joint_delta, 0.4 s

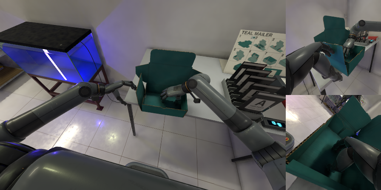R joints 35 38 -41 98 76 -69 -47, 537 -58 799, 5 1 -100, -2 100 1, 55, tips 16 16 123, 27 87 125, 6 88 124, -16 88 121. L joints -14 64 -6 131 96 -31 -5, 454 170 896, 3 -66 -75, -85 38 -37, 80, tips 16 2 124, 28 -95 124, 6 -95 125, -17 -96 121. Torso joints 622. Base. Camera 118 19 1369, 60 14 -79, 23 -97 0

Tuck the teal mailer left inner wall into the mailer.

R495497493484496505489509t500491501i500499500m500499500r500500500 L633454419456506435354501t500500500i500499500m500501500r500500500 B500500500
